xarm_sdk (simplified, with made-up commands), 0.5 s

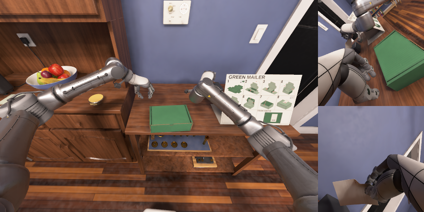R 869 -282 985, 67 -56 -50, 51 -15 85, 0, tips 18 47 133, 25 60 134, 6 58 134, -11 57 130. L 696 125 953, 15 -7 -99, -21 97 -10, 28, tips 15 -29 134, 25 -73 135, 6 -73 136, -11 -73 131. Base. Camera 167 6 1356, 74 5 -67, 7 -100 0
right.set_servo_cartesian([869.0, -281.9, 985.3, 120.5, 10.5, 56.3])
right.set_gripper_position(0)
right.move_thumb(18.1, 47.3, 132.8)
right.move_index(24.6, 60.4, 134.4)
right.move_middle(6.2, 58.3, 134.3)
right.move_ring(-11.0, 57.1, 130.4)
left.set_servo_cartesian([695.8, 125.4, 952.7, -174.1, 7.4, -166.8])
left.set_gripper_position(229)
left.move_thumb(14.9, -28.7, 134.5)
left.move_index(24.8, -72.8, 135.4)
left.move_middle(6.2, -73.0, 135.6)
left.move_ring(-11.0, -73.5, 131.1)
base.move(0.0, 0.0, 0.0)

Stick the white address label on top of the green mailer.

right.set_servo_cartesian([848.4, -258.9, 993.0, 120.5, 10.5, 56.3])
right.set_gripper_position(1)
right.move_thumb(15.2, 51.7, 131.1)
right.move_index(24.6, 57.5, 133.7)
right.move_middle(6.6, 56.5, 133.2)
right.move_ring(-11.0, 57.5, 130.4)
left.set_servo_cartesian([696.1, 125.3, 952.7, -174.1, 7.4, -166.8])
left.move_thumb(14.5, -29.0, 134.6)
left.move_index(25.0, -73.0, 135.6)
left.move_middle(6.2, -73.2, 135.7)
left.move_ring(-11.0, -73.4, 131.1)
